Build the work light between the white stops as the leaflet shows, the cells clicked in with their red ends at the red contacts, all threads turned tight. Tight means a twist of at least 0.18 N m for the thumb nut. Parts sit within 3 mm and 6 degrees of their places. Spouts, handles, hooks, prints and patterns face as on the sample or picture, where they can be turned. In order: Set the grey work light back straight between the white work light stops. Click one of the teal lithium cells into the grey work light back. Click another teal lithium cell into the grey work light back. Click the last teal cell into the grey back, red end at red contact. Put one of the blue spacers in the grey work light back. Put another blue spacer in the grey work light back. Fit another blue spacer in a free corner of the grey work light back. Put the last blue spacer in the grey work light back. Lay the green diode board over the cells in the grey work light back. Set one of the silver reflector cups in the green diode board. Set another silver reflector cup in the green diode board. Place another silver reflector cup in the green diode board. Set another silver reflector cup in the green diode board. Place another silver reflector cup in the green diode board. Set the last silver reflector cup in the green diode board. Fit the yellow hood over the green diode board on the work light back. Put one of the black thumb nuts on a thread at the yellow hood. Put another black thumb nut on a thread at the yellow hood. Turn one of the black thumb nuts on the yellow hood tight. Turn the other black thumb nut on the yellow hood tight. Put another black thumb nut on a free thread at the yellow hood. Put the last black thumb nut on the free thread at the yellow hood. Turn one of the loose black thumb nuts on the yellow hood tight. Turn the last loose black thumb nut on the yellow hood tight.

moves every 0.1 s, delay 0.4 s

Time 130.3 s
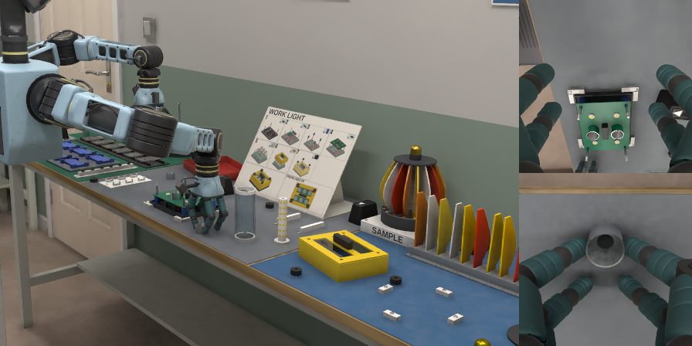C515 R469643664500600500434500575026t519479631i519521631m481518630r481481630e445569594 L419601750500600500579500561080t519548631i519452631m481452631r481548631e349543781

R498482502500498499500t500510497i500485495m500488495r500511495
R493468510500494499500t500503500i500498500m500500499r500501500
R487458522500487500500t500504499i500494499m500496499r500505499
R478452538500478500500t500509497i500486496m500491497r500510497
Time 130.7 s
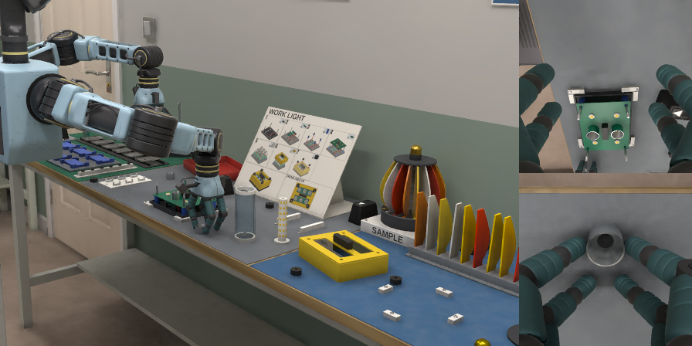C515 R469643664500600500434500575028t519478631i519522631m481515631r481484631e445569594 L419601750500600500579500561080t519548631i519452631m481452631r481548631e349543781

R471452552500469500500t500513495i500480492m500485493r500516493e524500539
R463461564499461500500
R458473571499456500500t500513496i500479492m500488494r500512494
R454485575499453500500
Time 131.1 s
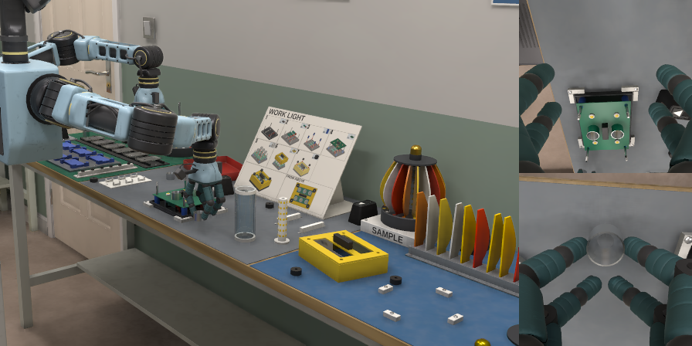C515 R467632668500600500428500569024t519480631i519520631m481509629r481490630e446567594 L419601749500600500579500561080t519548631i519452631m481452631r481548631e349543781

R453494576500452500500
R453502575501452500500
R455509570501455501500e503506576
R464517554501465500500
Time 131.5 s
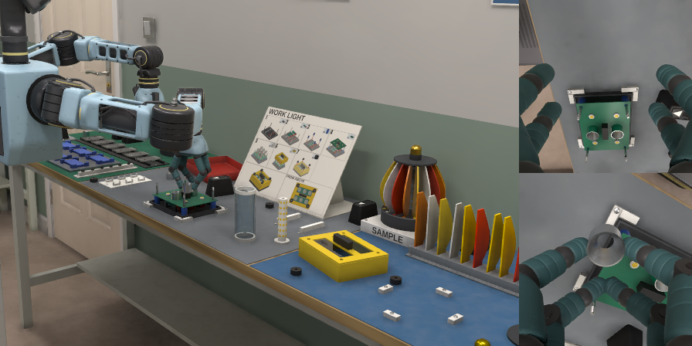C515 R455621689500600499405501532022t519481630i519520631m481505628r481494628e454568610 L419601750500600500579500561080t519548631i519452631m481452631r481548631e349543781

R475523535501476500500
R487519518501487500500
R494512507
hold
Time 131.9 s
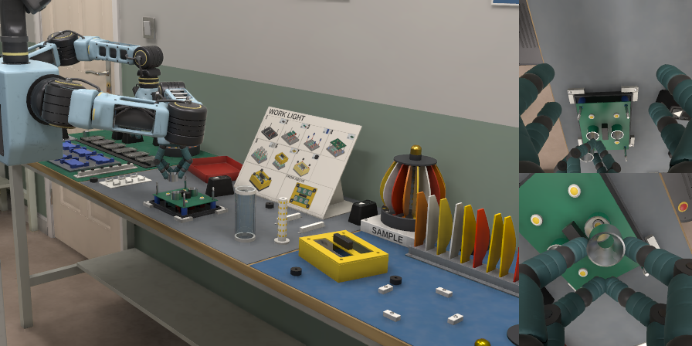C515 R440621712500600499402500480022t519481631i519520631m481505628r481494628e458571636 L419601750500600500579500561080t519548631i519452631m481452631r481548631e349543781

hold
hold
hold
R500501499
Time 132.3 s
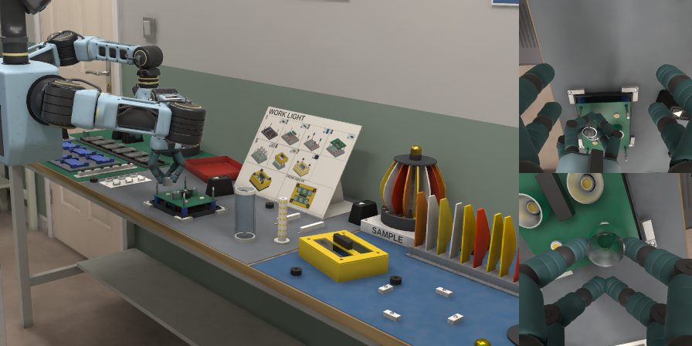C515 R435627719500600499406500465022t519481631i519520631m481505628r481494628e457573646 L419601750500600500579500561080t519548631i519452631m481452631r481548631e349543781

R501504498
R501509498
R500514499
R500515499
R499513499
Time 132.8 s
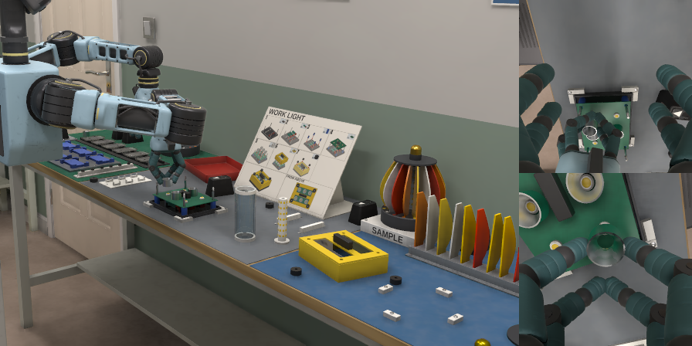C515 R436628719500600500406500465022t519481631i519520631m481505628r481494628e457574646 L419601750500600500579500561080t519548631i519452631m481452631r481548631e349543781

R499509499501500500500
R499507500
R499505500
R499504500
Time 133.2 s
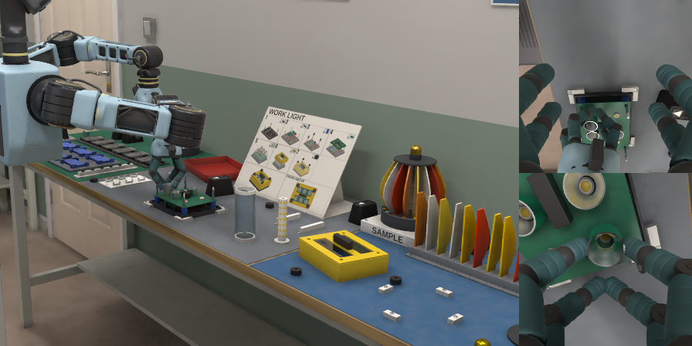C515 R436632719500600500406500465022t519481631i519520631m481505628r481494628e457575646 L419601750500600500579500561080t519548631i519452631m481452631r481548631e349543781

hold
hold
Rt500509497i500484494m500491496r500509496 L490502510500505500500t500495500i500506500m500506500r500495500
Rt500503499i500495499m500497499r500503499 L479505522500511500500t500488500i500512500m500512500r500489500
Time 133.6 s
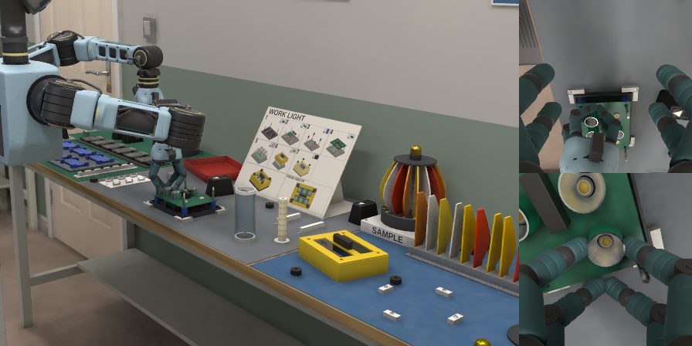C515 R436634719500600500406500465022t519481631i519520631m481505628r481494628e456576645 L419601750500600500579500561080t519548631i519452631m481452631r481548631e349543781

Rt500499500i500501500m500501500r500499500 L464508538500518500500i500512500
Rt500497500i500503500m500503500r500497500 L453510549500523500500t500489500i500512500m500512500r500489500
Rt500495500i500505500m500505500r500495500 L446512557500527500500t500488500i500512500m500512500r500489500
R499499499t500493500i500507500m500514502r500486501 L443513560500529500500t500489500i500511500m500511500r500488500
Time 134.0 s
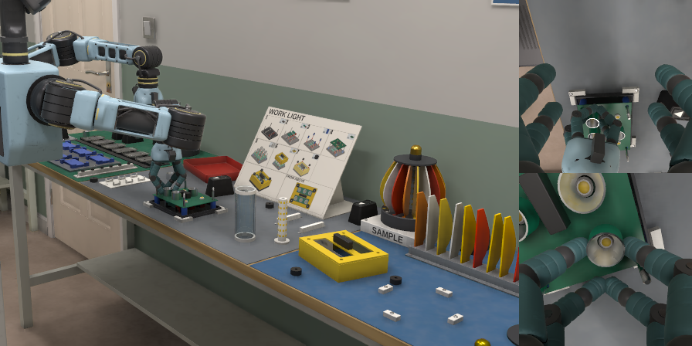C515 R436634719500600500406500465023t519481631i519520631m481505628r481494628e456576645 L418601751500600500581500559075t519545631i519454631m481455631r481546631e348543781

R499492499t500496500i500504500m500515502r500486502 L442514561501530501500t500497499i500505499m500505499r500495499e434513514
R501483498500501500500t500500501i500501500m500512502r500489502 L442513561501530501500t500493498i500512497m500512497r500488497
R508472494502506501500t500502500i500499500m500507501r500494501 L442513562501530501500t500497499i500504499m500504499r500495499
R518463489504514502500m500504501r500496501 L441513563501530501500t500492499i500509498m500510498r500490498
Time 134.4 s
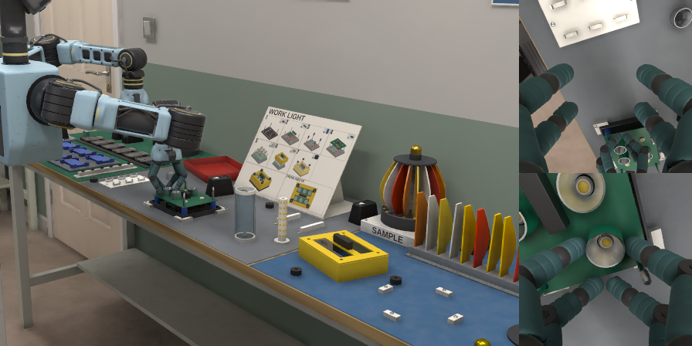C515 R436635719500600500406500465031t519476631i519524631m481509628r481490629e456577645 L403604767501600499593499536045t519530631i519469631m481469631r481532632e332547789

R534457480509526502500i500499500 L441514564501530501500t500501501i500497501m500497501r500502501
R548457471512538501500 L441514563501530501500
R559466462515546500500m500501500r500499500 L442513564501530501500
R564476457517551498500 L442513564501529501500i500498501
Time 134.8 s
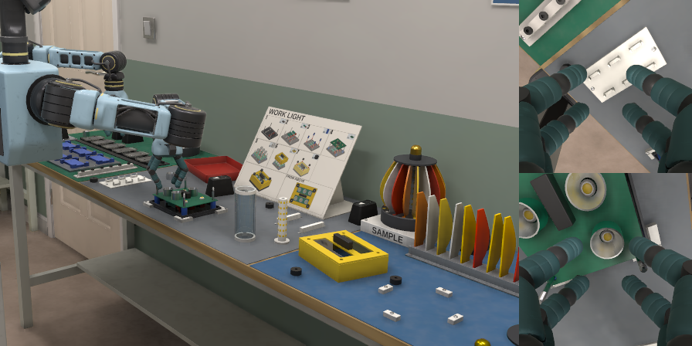C515 R437629718500600501405500468035t519475631i519526631m481523631r481477631e457575644 L384609787501600499600499503030t519523630i519478630m481478630r481523630e310552792

R566486455517553495500 L442513565501529500500
R565492454516554492500 L442514566501530500500
R563496454515553490500 L442514566501530500500
R559497456513551488500 L445513564501529501500
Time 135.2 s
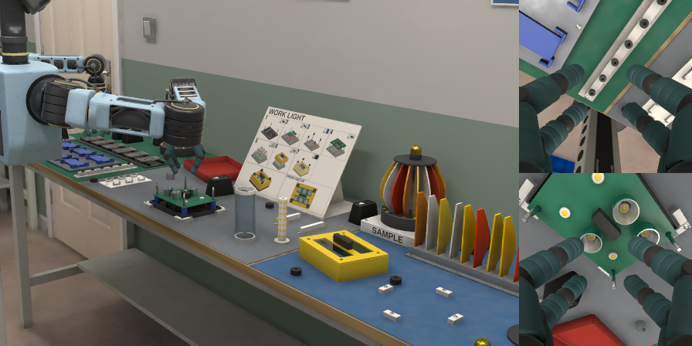C515 R453616710502599515400500510034t519475631i519526631m481524631r481475631e458570628 L365614808501600499595499469033t519524631i519476630m481476631r481524631e292558790

R550498462510543489500 L453510554501524501500
R537499471507533490500 L463508542502518501500
R523499482504520494500 L477504526502511500500
L488502513
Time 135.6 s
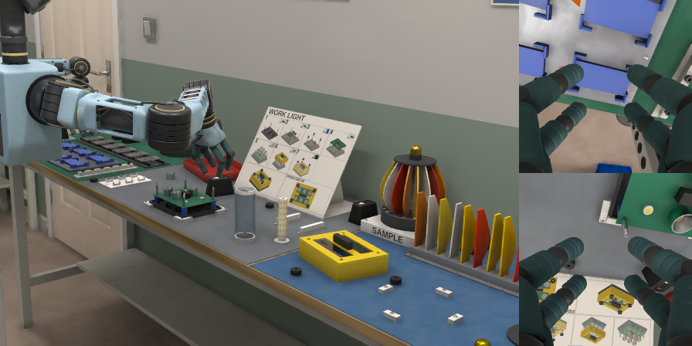C515 R475613696523594526424500565034t519475631i519525631m481525631r481475631e453568607 L346618829501600499580499440034t519525631i519475631m481475631r481525631e283561786

R503500496500504498500
hold
hold
hold
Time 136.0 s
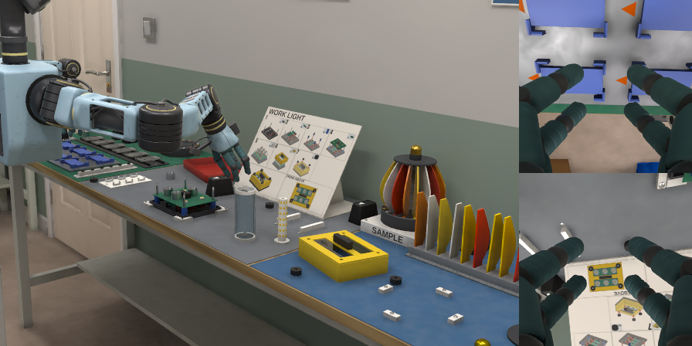C515 R488613687540589523452499587034t519475631i519525631m481525631r481475631e449567600 L335621841501600500566499425034t519525631i519475631m481475631r481525631e282561785

hold
L500499499
L501499498
hold
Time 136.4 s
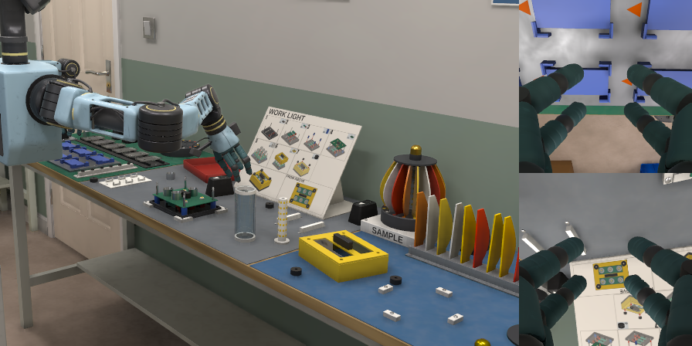C515 R488613687542588522453500588034t519475631i519525631m481525631r481475631e449567600 L334621842500600500566500425034t519525631i519475631m481475631r481525631e282561785

hold
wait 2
B501502500
B506508500
B512517500
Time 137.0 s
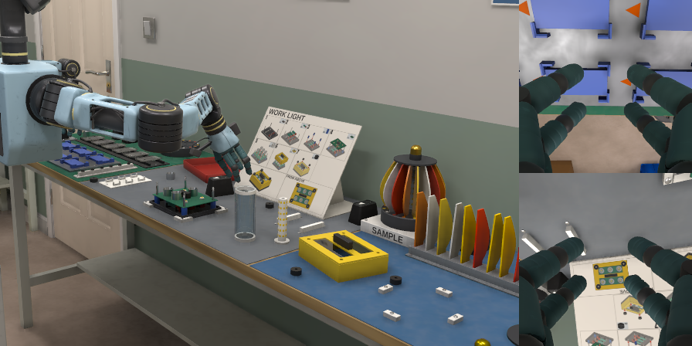C515 R488613687542588522453500588034t519475631i519525631m481525631r481475631e449567600 L334621842500600500566500425034t519525631i519475631m481475631r481525631e282561785

B518526500
B523534500
B528541500
B531547500
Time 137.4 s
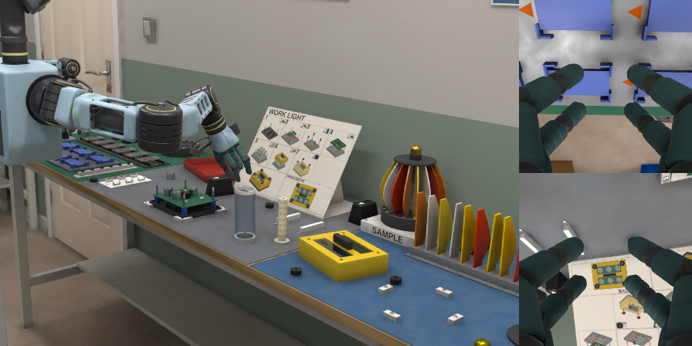C515 R488613689542588522453500588034t519475631i519525631m481525631r481475631e449567602 L334620844500600501566500425034t519525631i519475631m481475631r481525631e282561787

B534551500
B536553500
B537554500
B537555501
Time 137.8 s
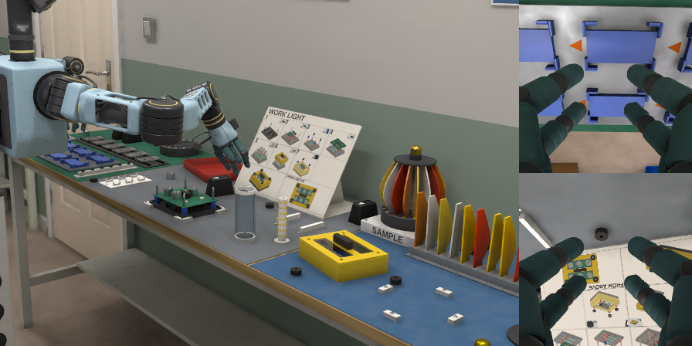C515 R486613709542588522453500588034t519475631i519525631m481525631r481475631e448567619 L332621864500600500566500425034t519525631i519475631m481475631r481525631e281561804

B536553501
B534550500
R500499498 B531545500
B527539500
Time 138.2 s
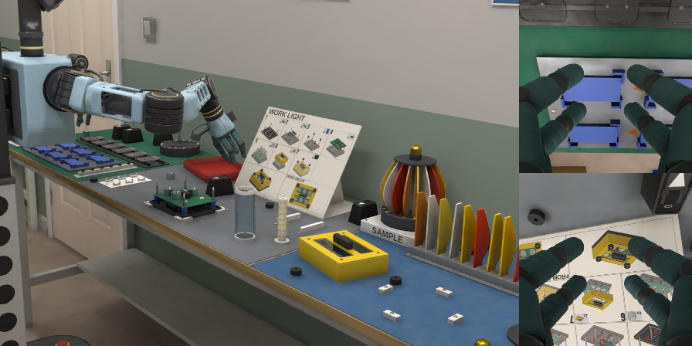C515 R483613737542588522453500588034t519475631i519525631m481525631r481475631e445567646 L329621892500600500566500425034t519525631i519475631m481475631r481525631e278561832

L500497497 B521531500
B516524500
B510515500
B505507500
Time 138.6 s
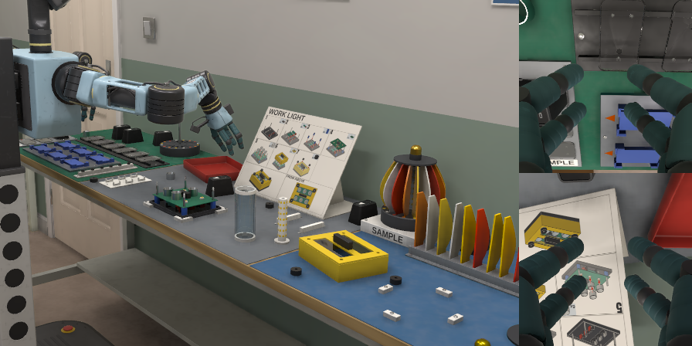C515 R480613763542588521453501588034t519475631i519525631m481525631r481475631e442567673 L326621918500600500566500425034t519525631i519475631m481475631r481525631e275561858

hold
hold
hold
hold
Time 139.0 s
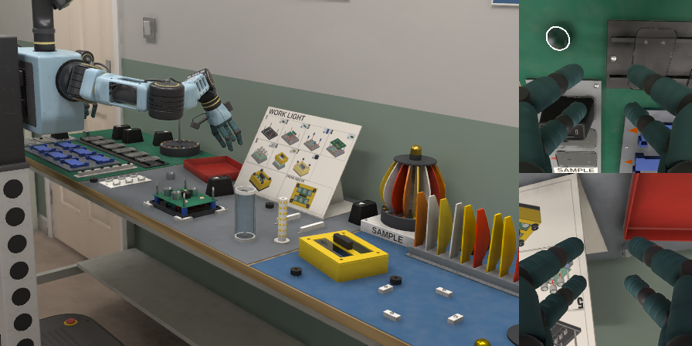C515 R479613774542588521453501588034t519475631i519525631m481525631r481475631e441567686 L325621929500600500566500425034t519525631i519475631m481475631r481525631e273561871

hold
hold
hold
hold
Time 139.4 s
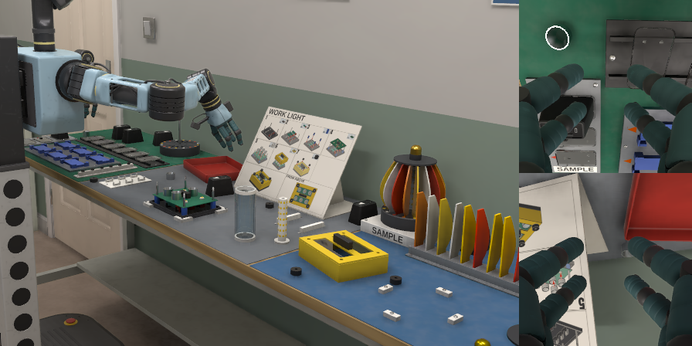C515 R480613774542588522453500588034t519475631i519525631m481525631r481475631e441567687 L325621928500600500566500425034t519525631i519475631m481475631r481525631e273561872

R499502513 L494501508
R499506527 L489506517
R502510542500499500500 L483516527500499500500
R507514550 L481526531
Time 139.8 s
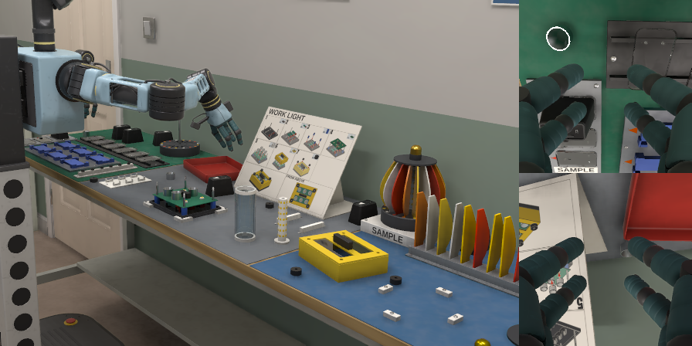C515 R480613774542588522453500588034t519475631i519525631m481525631r481475631e441567687 L325621929500600500566500425034t519525631i519475631m481475631r481525631e273561872

R515517551 L483530528
R523520547501499500500 L487527520
R533522540 L492517511
R540524532
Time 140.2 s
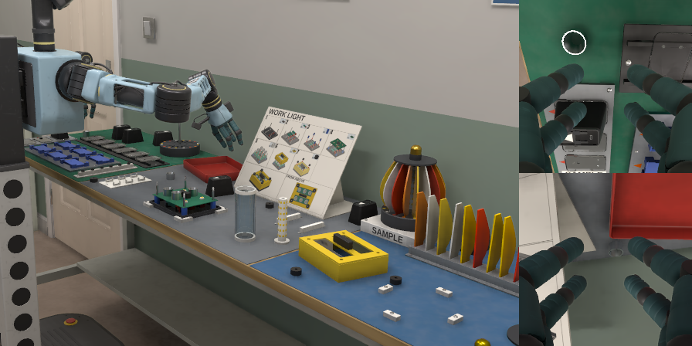C515 R480615783541588522453500588034t519475631i519525631m481525631r481475631e444570694 L322624934501600500566500425034t519525631i519475631m481475631r481525631e275562873

R547524523
R550523514
R548519505
R541515499
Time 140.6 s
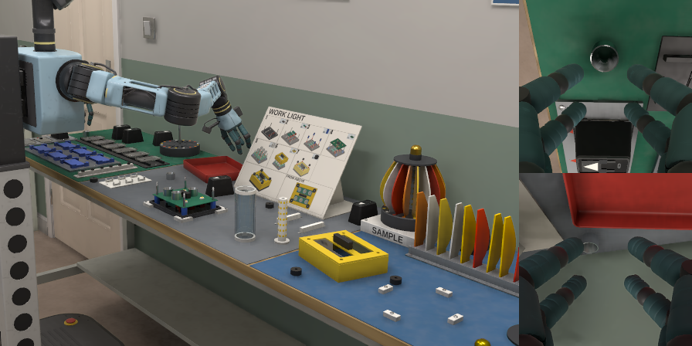C515 R488622799540589522452500588034t519475631i519525631m481525631r481475631e448574710 L318632941500600500567500425034t519525631i519475631m481475631r481525631e280563875

R528509496
hold
hold
hold
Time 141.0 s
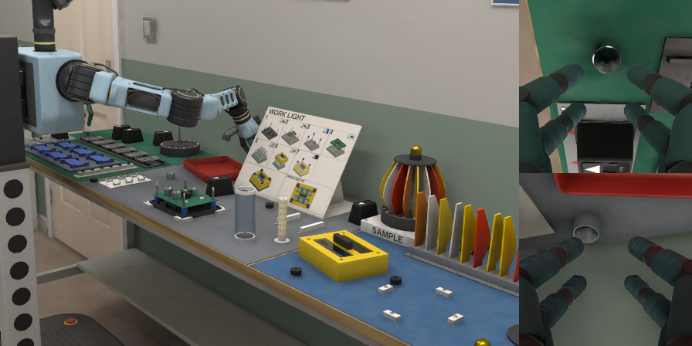C515 R503629804540589522452500588034t519475631i519525631m481525631r481475631e448577721 L317633941500600500567500425034t519525631i519475631m481475631r481525631e280563875

R501499498500500499500
hold
R502501498 L500501498500500501500
R504503498 L499502497
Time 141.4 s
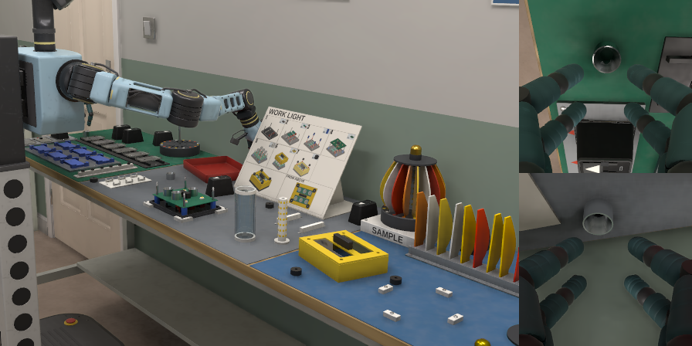C515 R508631804541588523452500588034t519475631i519525631m481525631r481475631e448578724 L317632941500600500567500425034t519525631i519475631m481475631r481525631e280563875

R505505497 L499507496
R505505498 L499513497
R503506498 L500519498
R502509499 L500522499
R501514499 L499520499
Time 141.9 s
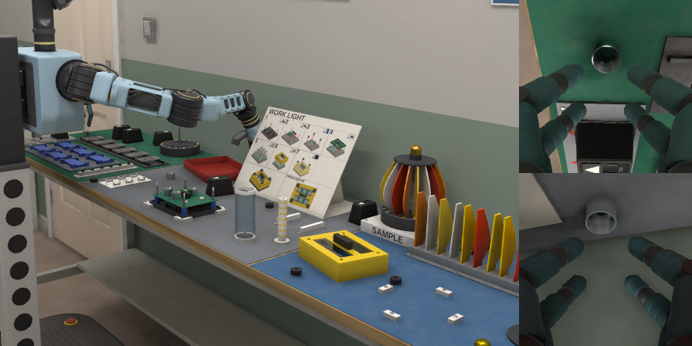C515 R509632803541588522452500588034t519475631i519525631m481525631r481475631e448578724 L317633941500600500567500425034t519525631i519475631m481475631r481525631e280564875

R500518498e499503504 L499515498
R500518498 L500510498500500500500
R500514498
R499509499
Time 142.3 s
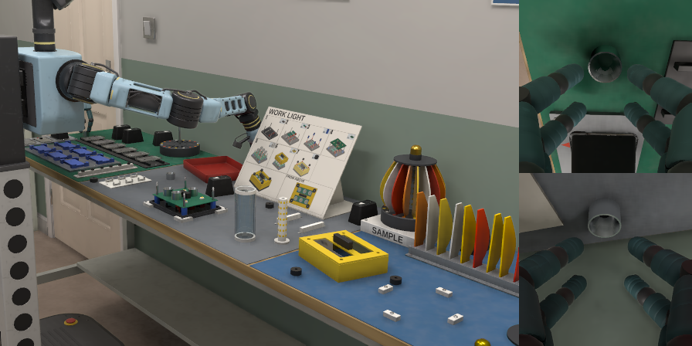C515 R510634803541588523452500588034t519475631i519525631m481525631r481475631e448579725 L317639941499600500567500425034t519525631i519475631m481475631r481525631e281565876

hold
hold
R500500499
hold
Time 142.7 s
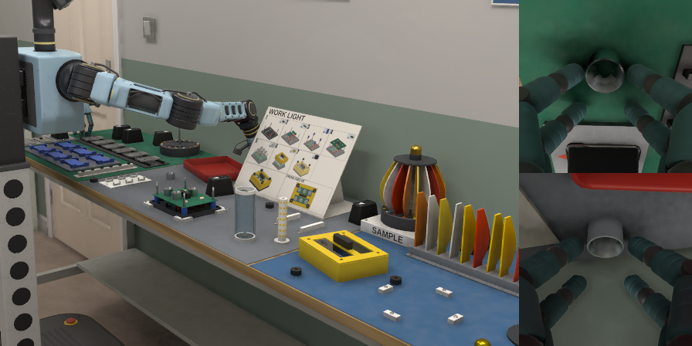C515 R511640803541588522452500588034t519475631i519525631m481525631r481475631e447580726 L317643941499600500567500425034t519525631i519475631m481475631r481525631e282566876

hold
R499500498t500505500i500494500m500494500r500506500 Lt500494500i500506500m500505500r500494500
Rt500502500i500498499m500498499r500503499 Lt500498500i500502500m500501500r500498500
Rt500505499i500491498m500491498r500509498 Lt500495499i500508498m500508498r500492498
Rt500504500i500495500m500495500r500505500 Lt500495500i500505500m500504500r500495500
Rt500501501i500499501m500497501 Lt500498500i500501500
